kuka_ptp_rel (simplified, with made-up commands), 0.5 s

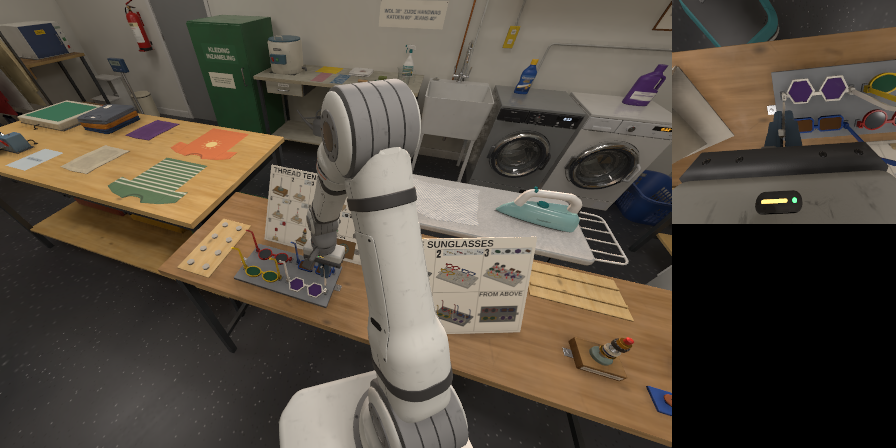R joints -8 28 125 1 27 39, 474 58 967, -1 1 -100, 53 85 0, 3. Torso joints 601. Base. Head -13 44. Camera 3 131 1637, 70 -16 -69, -22 -97 0

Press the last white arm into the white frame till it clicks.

PTP_REL {A1 -0.22, A2 2.52, A3 0.35, A4 0.06, A5 -2.81, A6 -0.36}
GRIP(0.0)
